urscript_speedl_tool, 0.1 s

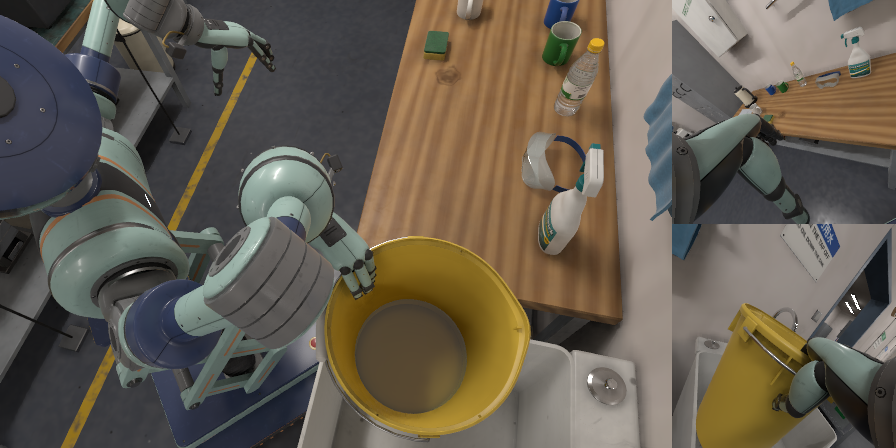R -16 683 277, 27 91 -31, 53 -41 -75, 3, tips 14 29 125, 21 45 124, 4 48 122, -13 52 121. L -243 604 687, 0 100 0, -86 0 -51, 96, tips 15 12 123, 21 -106 124, 4 -106 125, -13 -107 122. Camera 1787, -9 87 49, 100 10 0

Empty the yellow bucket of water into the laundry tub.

speedl(in_tool([-0.004, 0.004, 0.002, -0.07, -0.08, -0.04]), a=5) # right
rq_move(255) # right
set_thumb([0.000, 0.000, 0.000]) # right
set_index([0.000, 0.000, 0.000]) # right
set_middle([0.000, 0.000, 0.000]) # right
set_ring([0.000, 0.000, 0.000]) # right
speedl(in_tool([0.000, 0.000, 0.000, 0.00, 0.00, 0.00]), a=5) # left
rq_move(0) # left
set_thumb([0.000, 0.000, 0.000]) # left
set_index([0.000, 0.000, 0.000]) # left
set_middle([0.000, 0.000, 0.000]) # left
set_ring([0.000, 0.000, 0.000]) # left
